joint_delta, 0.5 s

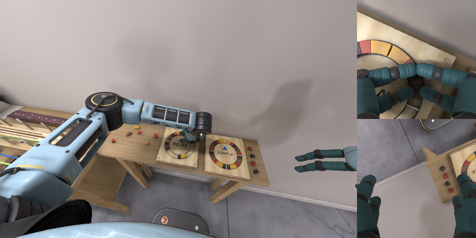R joints 107 103 -86 135 103 -107 -31, 294 -373 208, 0 1 -100, 42 91 1, 112, tips 19 -66 131, 19 66 131, -19 66 131, -19 -66 131. L joints 83 12 -102 94 -119 84 20, 479 9 24, 34 15 -93, 40 -92 0, 0, tips 19 6 109, 19 -7 108, -19 -12 109, -19 12 110. Torso joints 732. Base. Camera 129 11 550, 66 12 -75, 17 -98 0

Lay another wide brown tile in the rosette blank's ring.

R500500501500500500500500t500500500i500500500m500500500r500500500 L504501504500505506499520t500513500i500486501m500491500r500509499 B500500500
